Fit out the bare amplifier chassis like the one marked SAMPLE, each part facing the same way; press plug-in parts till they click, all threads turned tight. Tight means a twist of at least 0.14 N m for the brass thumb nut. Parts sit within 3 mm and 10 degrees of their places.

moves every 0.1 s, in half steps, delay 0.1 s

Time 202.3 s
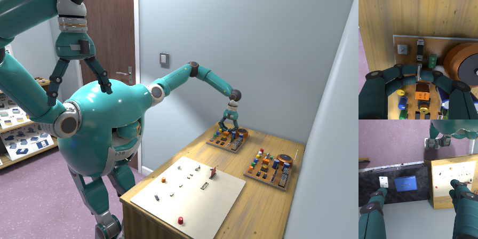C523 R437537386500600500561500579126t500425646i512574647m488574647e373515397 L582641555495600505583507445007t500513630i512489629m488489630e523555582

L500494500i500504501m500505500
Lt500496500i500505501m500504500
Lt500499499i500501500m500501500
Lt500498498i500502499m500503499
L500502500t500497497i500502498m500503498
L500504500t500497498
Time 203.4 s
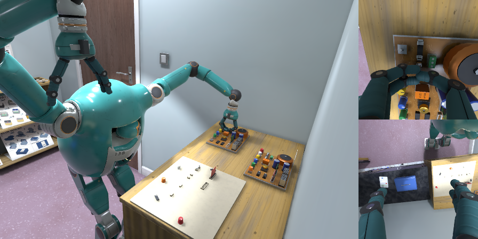C523 R437537386500600500561500579126t500425646i512574647m488574647e373515397 L582642555496600505583507445000t500505628i512495630m488496630e523555582

hold
Li500501500
hold
hold
L498492500
L496474496500502502500
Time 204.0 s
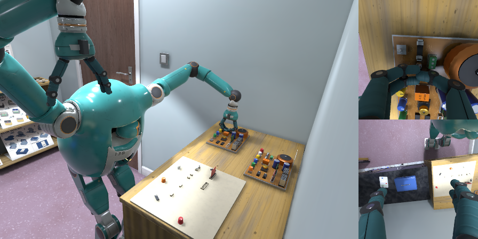C523 R437537386500600500561500579126t500425646i512574647m488574647e373515397 L582642555496600505583507444000t500505628i512495629m488496630e523555582

L492456479498510500500m500502499
L485450458498520500500
L472458426498532500500t500502500i500498500m500498500
L463476401498544502500t500509501i500492500m500492500
L458492389498550502500t500513502i500489500m500488500
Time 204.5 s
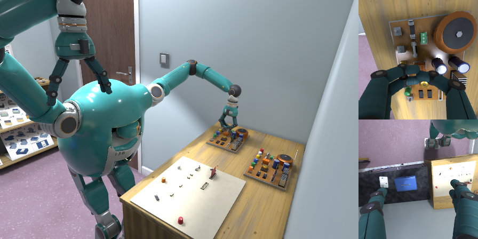C523 R437537386500600500561500579126t500425646i512574647m488574647e373515397 L577632542496600504571506430000t500506629i512494630m488495630e521553582

L459502387496550502500t500511501i500490501m500489501
L457506386496550502500
L457506386496552502500m500496500e546542463
L457506386498552500500
L459504387498550500500
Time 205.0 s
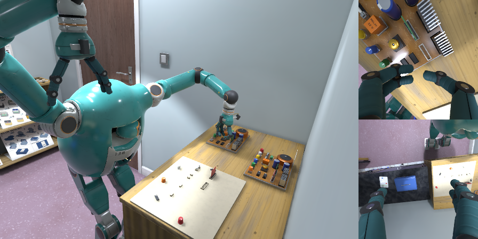C523 R437537386500600500561500579126t500425646i512574647m488574647e373514397 L565633512497600503529504405017t500518630i512484631m488484631e531563576

L456508388498550502500
L456506388496550500500
L457506386496552500500
L458506389498550500500
L461508399498544500500e529530409
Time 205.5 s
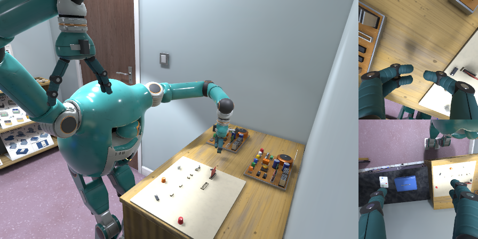C523 R437537386500600500561500579126t500425646i512574647m488574647e373514397 L554634481498600503481502402018t500518630i512483631m488483630e545576556

L466512414498540500500
L473514433498532500500
L482516450498522500500
L488516468498514500500
L492516481498508500500
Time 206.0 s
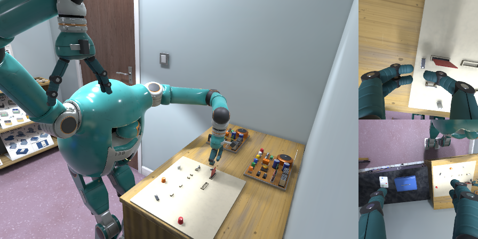C523 R437537386500600500561500579126t500425646i512574647m488574647e373515397 L546638461499600502453501412018t500518630i512483631m488483630e550584535

L497512492
L500508498500502500500
L500504500
hold
hold
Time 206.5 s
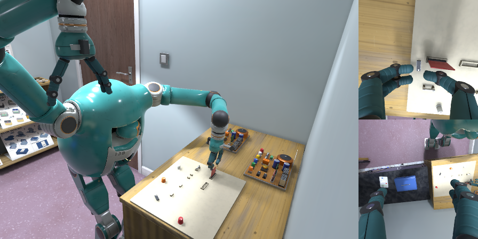C523 R437537386500600500561500579126t500425646i512574647m488574647e373515397 L546640460499600502450501413018t500518630i512483631m488483630e550585533

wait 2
L500510502498498500500
L498518502
L498522500498498500500
L498524500
L500520500500498498500
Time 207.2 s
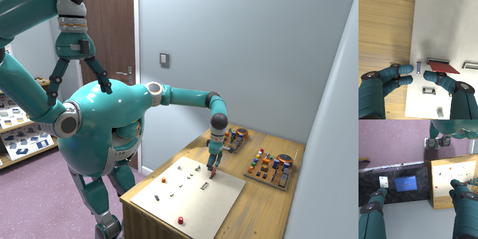C523 R437537386500600500561500579126t500425646i512574647m488574647e373515397 L545644460499600500451500413018t500518630i512483631m488483630e550587534

L500514500
L498508500
L500506500t500494500i500504500m500504500
Li500505500m500505500
Lt500494500i500505500
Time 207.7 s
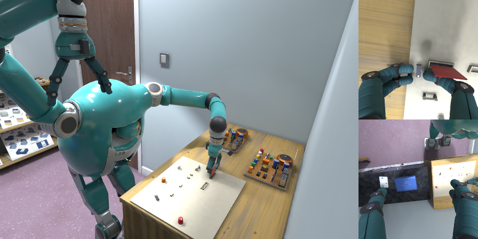C523 R437537386500600500561500579126t500425646i512574647m488574647e373515397 L545647460500600500452501412014t500516630i512485631m488484630e550589534

Lt500496500i500505500m500505500
Lt500497500i500505500m500505500
Lt500502500i500502500m500505500
Lt500500499i500501499m500500499
Lt500498497i500502498m500501498
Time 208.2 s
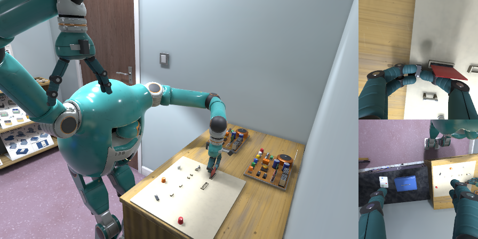C523 R437537386500600500561500579126t500425646i512574647m488574647e373515397 L546647460500600500452501412006t500512630i512490631m488490631e550588534

hold
Lt500496498i500503499m500502499
hold
Li500503499
hold
Lm500503499
L502496504500502500500i500504498
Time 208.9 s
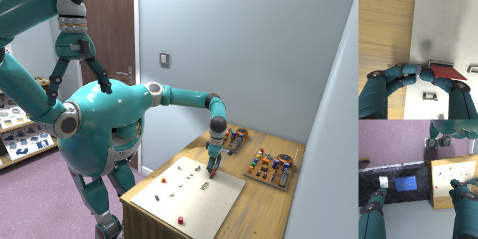C523 R437537386500600500561500579126t500425646i512574647m488574647e373515397 L545647460500600500452501412005t500511629i512490631m488489630e550589534

L503488510500508500500
L505484523500518500500
L510482539500528500500
L514484556500540502500
L520486569500552500500
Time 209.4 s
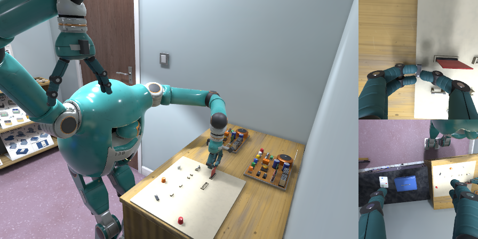C523 R437537386500600500561500579126t500425646i512574647m488574647e373515397 L547644465500600500441501419005t500512629i512490631m488490630e549586539

L523488585500564500500
L525488595500572500500
L528490604500576500500
L528490606500578500500
L528490606502580500500
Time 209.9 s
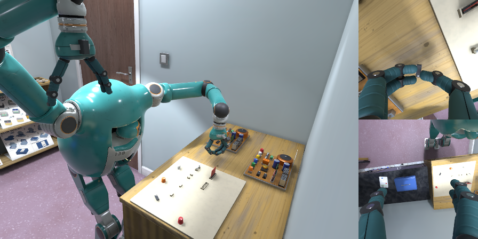C523 R437537386500600500561500579126t500425646i512574647m488574647e373515397 L553641488500600500406500467005t500512629i512490631m488490630e542576562

L528488604502580500500
L526492593500572500500
L523494581500562500500
L519498567500552500500
L514502552500540500500
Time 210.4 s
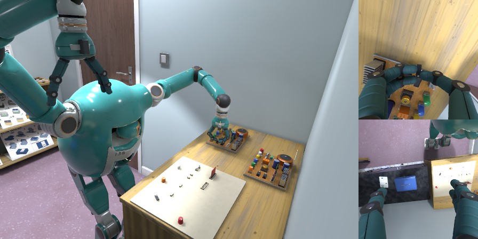C523 R437537386500600500561500579126t500425646i512574647m488574647e373515397 L560638515500600500406500534005t500512629i512490631m488490630e528560579

L508506535502526500500
L506508521502516500500
L503508510500510500500
L502506504
hold
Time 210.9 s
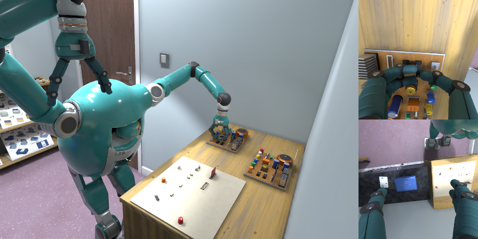C523 R437537386500600500561500579126t500425646i512574647m488574647e373515397 L562639523499600500416499555005t500512629i512490631m488490630e524555581

hold
hold
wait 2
L502506500502498504500t500495497i500505497m500504498
L504512500501498506500
L504514500501498506500
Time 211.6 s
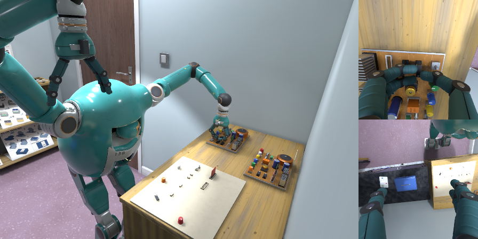C523 R437537386500600500561500579126t500425646i512574647m488574647e373515397 L562640524498600500416498555005t500512629i512490630m488490630e524556581

L502512502502498504500t500494497
L500510502
L500508500
L500510500
L500514500
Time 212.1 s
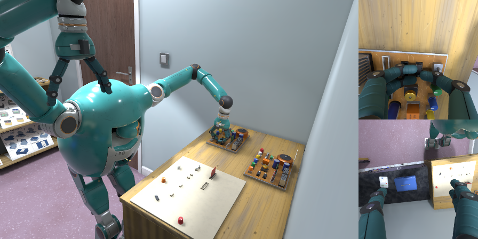C523 R437537386500600500561500579126t500425646i512574647m488574647e373515397 L563643524495600501416495554004t500511629i512490630m488490630e526558580

L500518500
L500522500
L500522500
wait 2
L500514500t500497499i500502499m500502499
L500508500t500500501i500501500m500501500
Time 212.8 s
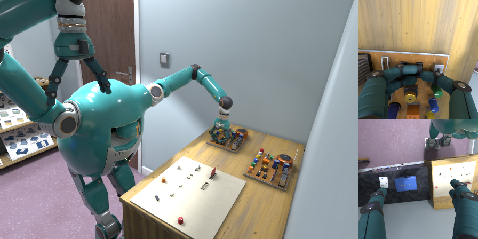C523 R437537386500600500561500579126t500425646i512574647m488574647e373515397 L563644524495600501416496554005t500512628i512490629m488490629e527559580

L500502500t500502500i500499500m500499500
L500498500t500502500i500498500m500498500
L500496500t500502500
Lm500498500
hold
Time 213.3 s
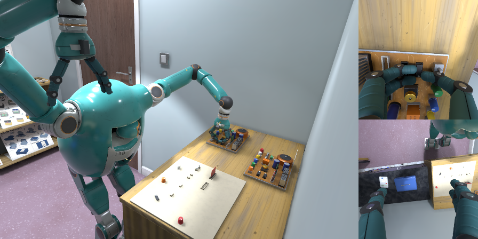C523 R437537386500600500561500579126t500425646i512574647m488574647e373515397 L563644524495600501416495554008t500514628i512489629m488489629e526559580

Lt500501500
L498498500
L498488498
L495476493500498500500
L482464478500494500500t500500501i500498501m500499501
L469458456500488500500t500503501i500495501m500496501
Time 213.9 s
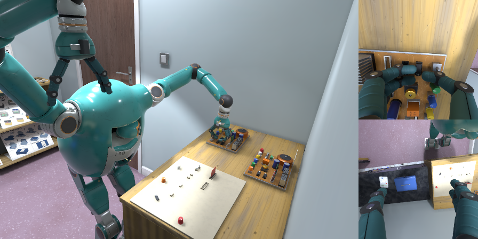C523 R437537386500600500561500579126t500425646i512574647m488574647e373515397 L562641523495600501415495553010t500515628i512489629m488488629e526558580

L452466428500480500500t500503501
L436482406502474500500m500496501
L429496397502472498500t500501501e554548452
L427502395500472498500e560554432
L427502395500472500500e562558418
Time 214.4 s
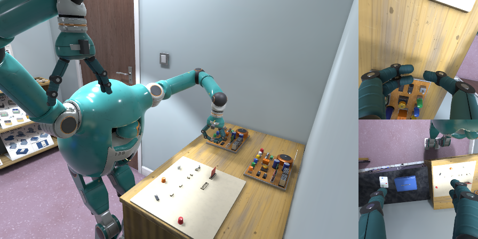C523 R437537386500600500561500579126t500425646i512574647m488574647e373515397 L548634503496600501407496536017t500518629i512484630m488484631e534565574

L427506397500470500500
L427506397500472500500
L429500395500472498500
L425504397500470500500
L425504395500470500500
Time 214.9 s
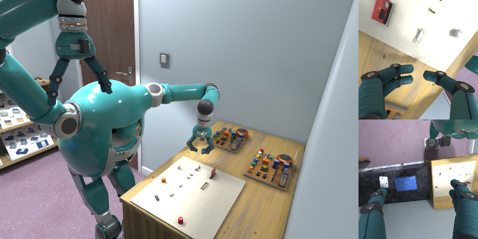C523 R437537386500600500561500579126t500425646i512574647m488574647e373515397 L531635478497600501401497514017t500518630i512484630m488483631e548580546

L427504395500472500500
L427504397500472500500e489518366
L429504397498472498500e478510373
L429504397498472498500
L427506399500472500500
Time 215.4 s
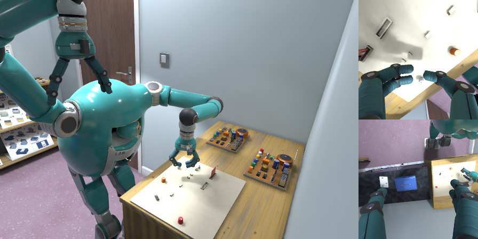C523 R437537386500600499561500579126t500425646i512574647m488574647e373514397 L509636446499600501401499484017t500518630i512484630m488483631e548587509

L429504399498472500500
L434506408498474500500
L443506421498478500500
L457508439498484498500
L467510452498488498500
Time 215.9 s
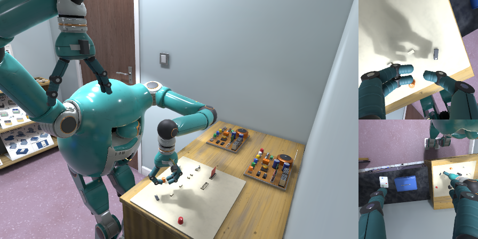C523 R437537386500600500561500579126t500425646i512574647m488574647e373514397 L491637420499600501408500461017t500518630i512484630m488483631e534589480

L478510467498490500500
L486510480
L493508489500498500500
L498506496
hold
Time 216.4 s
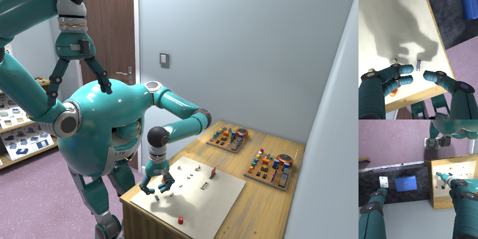C523 R437537386500600500561500579126t500425646i512574647m488574647e373514397 L485640412500600501411500454017t500518630i512484630m488483631e528589472

hold
L500500500
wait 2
L500508500
L500518500500502500500
L500524500
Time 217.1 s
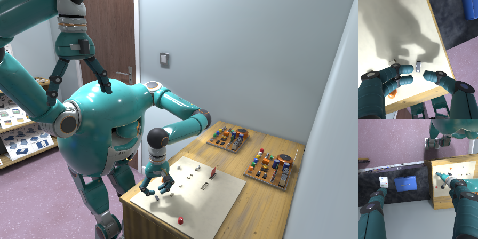C523 R437537386500600500561500579126t500425646i512574647m488574647e373514397 L485642412500600501411500454017t500518630i512484630m488483631e528590472

L500522500500502500500
L500518500
L500514498
L500510498
Lt500495500i500504500m500504500
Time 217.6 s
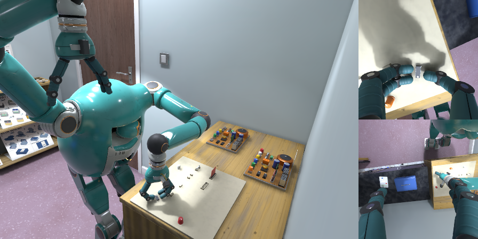C523 R437537386500600500561500579126t500425646i512574647m488574647e373514397 L485647412500600501411501455017t500518630i512484630m488483631e528593472

L502502500t500494500m500505500
Li500505501m500505500
Lt500496500i500505500m500505500
Lt500497500i500505500m500505500
Lt500502500i500502500m500505500
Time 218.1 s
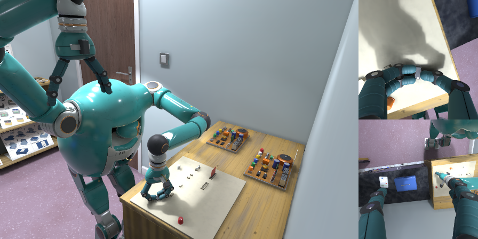C523 R437537386500600500561500579126t500425646i512574647m488574647e373514397 L486647412500600501411500455006t500512630i512489631m488489631e528593472

Lt500500499i500501499m500501499
Lt500498497i500502498m500502498
Lm500500498
Lt500496498i500502499m500502499
Lt500497499
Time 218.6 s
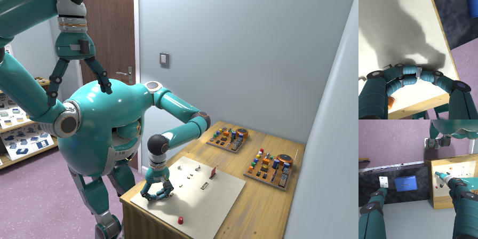C523 R437537386500600500561500579126t500425646i512574647m488574647e373514397 L486647412500600501411500455005t500512628i512490630m488490630e528593472

Li500502500
Lt500496498i500503499m500503499
L500500502
L502494504
L505486509500502500500
L516478520500506500500
L528478535500510500500
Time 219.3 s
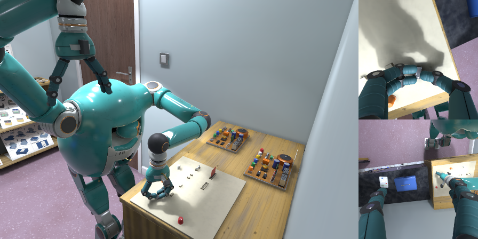C523 R437537386500600500561500579126t500425646i512574647m488574647e373514397 L486646413500600501410500456005t500512629i512490630m488490630e528592473

L542482553500516502500
L553488566500520502500
L565492582500522500500
L572494595502526500500
L577494601502528500500
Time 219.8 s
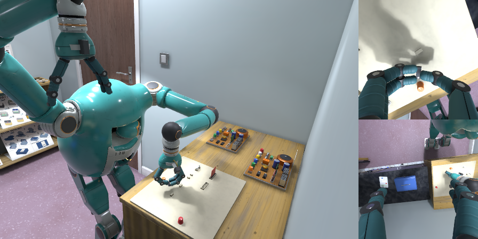C523 R437537386500600500561500579126t500425646i512574647m488574647e373514397 L496641426500600500405500468005t500512629i512490630m488490630e540590489

L579494602500530500500
L581496604500530500500
L581496604502528500500
L579496602502528500500
L579496602502530500500
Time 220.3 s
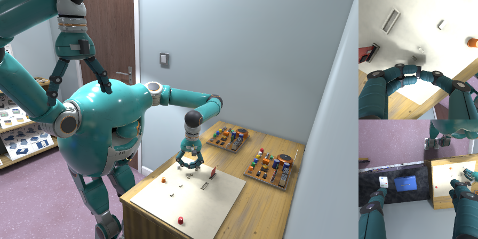C523 R437537386500600500561500579126t500425646i512574647m488574647e373514397 L520640456499600500400499497004t500512629i512490630m488490631e550586524

L581496604500530500500
L581496604500530498500
L581496604502530498500
L581496604502530500500
L581494604500530500500
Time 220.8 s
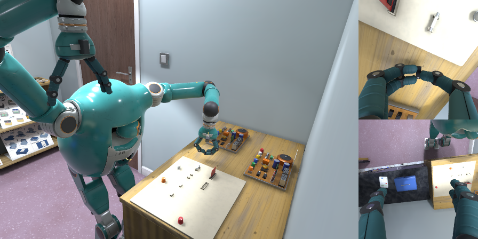C523 R437537386500600500561500579126t500425646i512574647m488574647e373514397 L541639485500600501403499524004t500512629i512490630m488490631e544576559

L579496602500528500500
L570496593502526498500
L561500579502524498500
L549502564500520500500
L539506549500514500500
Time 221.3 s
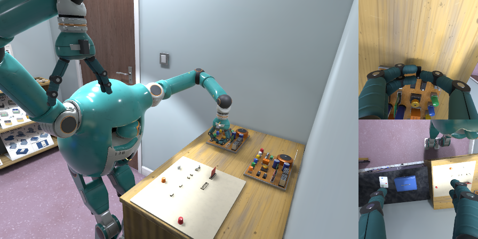C523 R437537386500600500561500579126t500425646i512574647m488574647e373514397 L561638511499600501412499548004t500512629i512490630m488490631e532563576

L526508533500510498500
L516510522
L509508511502504500500
L504506504
L500504500500500500500
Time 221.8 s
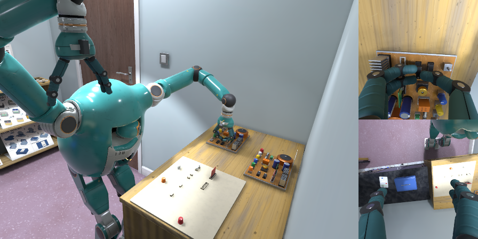C523 R437537386500600500561500579126t500425646i512574647m488574647e373514397 L568639519499600501417499555004t500512629i512490630m488490631e529561578

hold
L500500500
hold
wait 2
L500504500498500502500t500495498i500504498m500505497
L500510500498498504500i500505498
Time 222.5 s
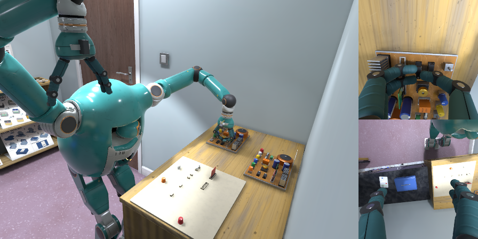C523 R437537386500600500561500579126t500425646i512574647m488574647e373514397 L568640519499600501417499555004t500512629i512490630m488490631e529561578

L502512500
L502512500
L500510500
L500508500
L500510500
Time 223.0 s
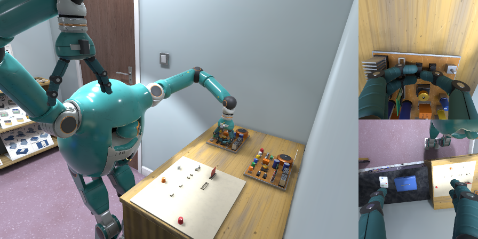C523 R437537386500600500561500579126t500425646i512574647m488574647e373514397 L568643519498600500416498554004t500512630i512491631m488490630e530562578

L500514500
L498518500
L498522500
L498522500500500502500
hold
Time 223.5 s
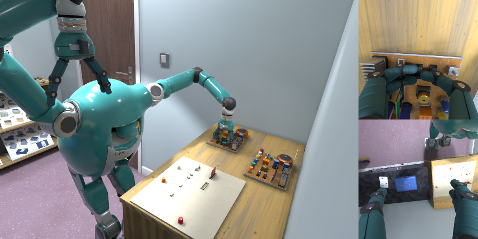C523 R437537386500600500561500579126t500425646i512574647m488574647e373514397 L568644519498600500416499554005t500512628i512491630m488490629e530563578

hold
L500514502t500497499i500502499m500502499
L500508502t500500501i500501500m500501500
L500502500t500502500i500499500m500499500
L500498500t500503500i500497500m500497500
L498496500
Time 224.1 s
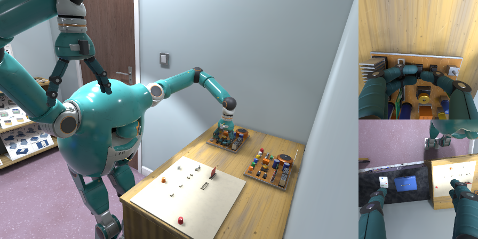C523 R437537385500600500561500579126t500425646i512574647m488574647e373514397 L568644519498600500416498554005t500513628i512491630m488490629e530563578

Li500498500m500498500
L500498500t500500501i500498501m500498501
Lt500500501i500498501
L500498500m500498501
L496490496
L490480485
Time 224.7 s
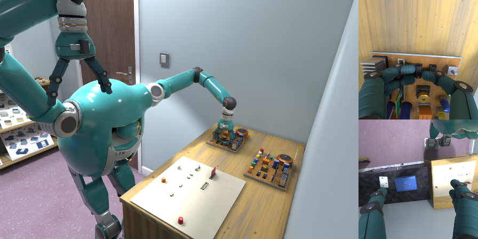C523 R437537386500600500561500579126t500425646i512574647m488574647e373514397 L568643519497600500416498554011t500515629i512487630m488487630e530562578

L476476465
L462478443t500502500i500498500m500498500
L447484419e530522469
L435490402500502498500i500498500e542534452
L430494393e547540439
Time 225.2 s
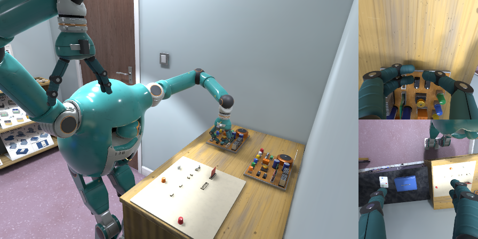C523 R437537386500600500561500579126t500425646i512574647m488574647e373514397 L560638507498600500416498554014t500516629i512485630m488485630e533565575

L429496395e551548423
Re500500500 L431496396e548548411
L431496398500500500500
L436496406
L443504419500502500500
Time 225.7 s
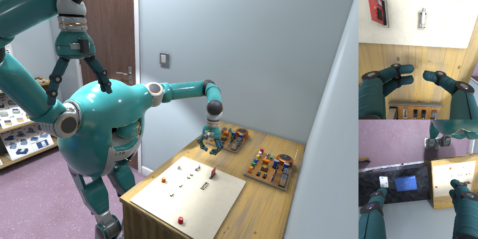C523 R437537386500600499561500579126t500425646i512574647m488574647e373514397 L541636478499600500417500555016t500517629i512484630m488484630e546577553

L457502435
L467504450500500498500
L478508467
L486510480
L493508489
